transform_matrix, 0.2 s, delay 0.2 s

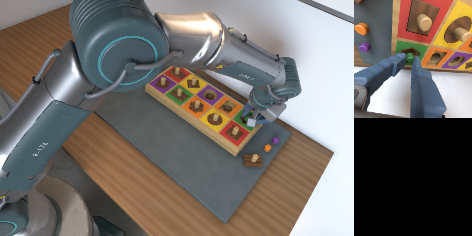R 597 -354 65, 38 13 -92, 21 95 22, 17. Base. Camera 17 -361 659, 58 24 -78, 48 -88 9
matrix: -0.902 0.210 0.377 0.597 0.276 0.952 0.130 -0.354 -0.332 0.221 -0.917 0.065; gripper: 0.017
base: 0.000 0.000 0.000

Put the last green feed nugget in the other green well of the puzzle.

matrix: -0.902 0.212 0.377 0.597 0.278 0.952 0.131 -0.354 -0.331 0.223 -0.917 0.065; gripper: 0.020
